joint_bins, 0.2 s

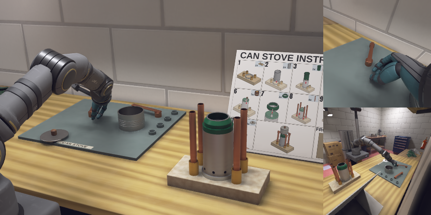R joints 9 62 26 62 12 22 -8, 679 158 29, -4 47 -88, 100 8 0, 8, tips 13 29 104, 18 50 105, 4 50 105. Torso joints 524. Base. Camera -420 -670 573, 83 43 -36, 44 -90 -5

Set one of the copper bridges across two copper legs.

125 119 123 130 128 132 137 74 128 125 128 128 131 128 128 131 128 128 128 128 128
